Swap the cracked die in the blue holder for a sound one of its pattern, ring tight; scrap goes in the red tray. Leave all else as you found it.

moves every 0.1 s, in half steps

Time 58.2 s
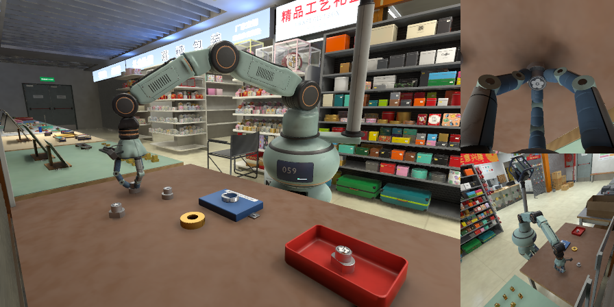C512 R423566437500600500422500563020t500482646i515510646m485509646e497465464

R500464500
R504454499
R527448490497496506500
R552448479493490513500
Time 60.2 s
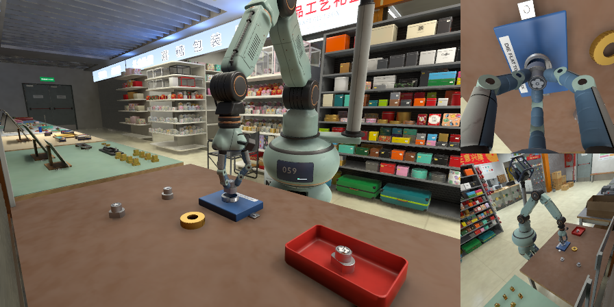C512 R503555406500600500400500494020t500482646i516509646m485509646e540427449

hold
hold
hold
hold
R499504499500502500500
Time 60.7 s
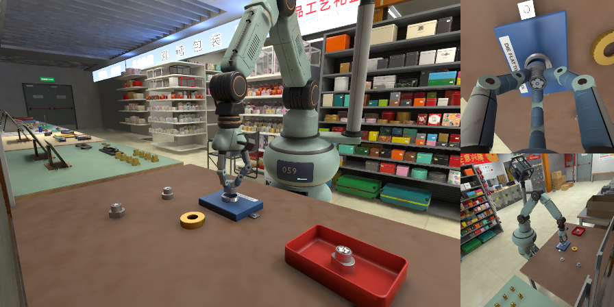C512 R503555406500600500400500494020t500482646i516509646m485509646e539427449

R499510499499504499500
R500512500
R500510500500502500500
R500508500
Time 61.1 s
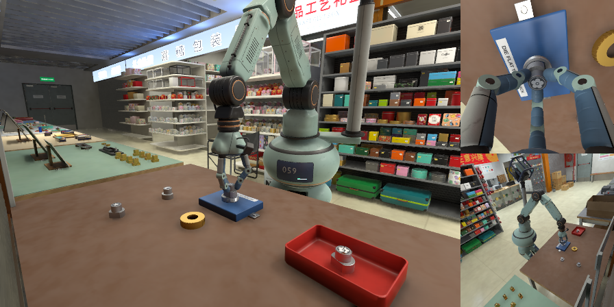C512 R503558406501600500400501496020t500482646i516509646m485509646e538429448

R500506500
R500504500
hold
hold
hold
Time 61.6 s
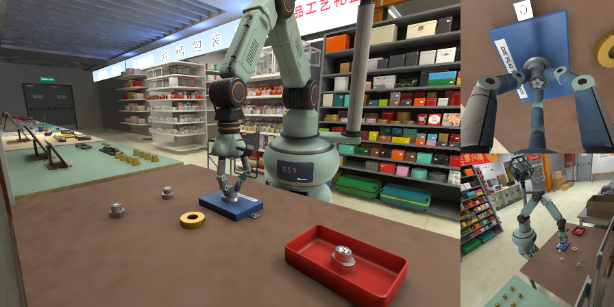C512 R503559406501600500400501496020t500482646i516509646m485509646e538429447

R500504500
R500510500
R500510500
R500508500
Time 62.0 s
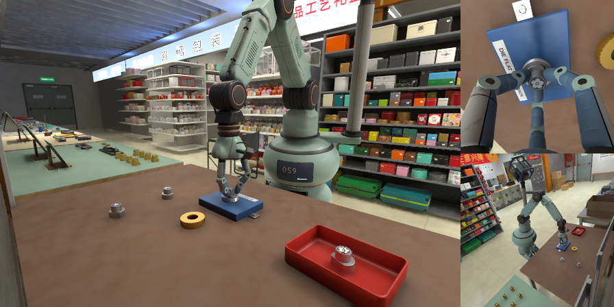C512 R503561406501600500400501496020t500482646i516509646m485509646e537430446

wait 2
Rt500510496i489492494m511493494
Rt500503498i496497498m504498498
Rt500499500i501500500m499501500
R500498500t500497500i503501500m497502500
R500490500t500495500i504502500m496502500
R500480500t500483499i514509499m485508500
